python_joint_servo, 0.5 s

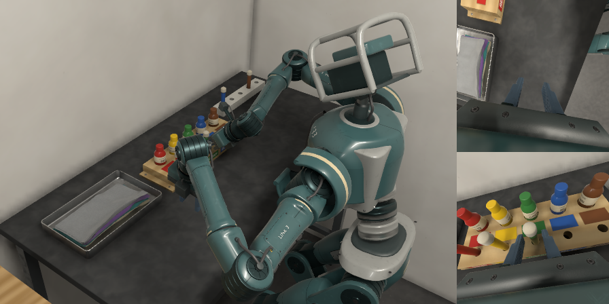R joints 98 14 -106 110 -137 85 106, 508 -3 67, 76 -3 -65, -4 -100 0, 36. L joints 118 96 -89 127 -70 100 -56, 307 361 171, 17 -20 -96, -98 1 -18, 38. Torso joints 291. Base. Camera -274 1147 1031, 42 -69 -58, -84 -54 4
right.servo_j([1.712, 0.247, -1.854, 1.925, -2.387, 1.480, 1.857])
right.gripper.move(0.036)
left.servo_j([2.062, 1.680, -1.547, 2.216, -1.219, 1.745, -0.975])
left.gripper.move(0.038)
torso.move(0.291)
base.move(0.000, 0.000, 0.000)

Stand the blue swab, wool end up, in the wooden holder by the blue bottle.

right.servo_j([1.778, 0.375, -1.803, 2.117, -2.330, 1.555, 1.858])
left.servo_j([2.062, 1.679, -1.548, 2.217, -1.219, 1.744, -0.974])
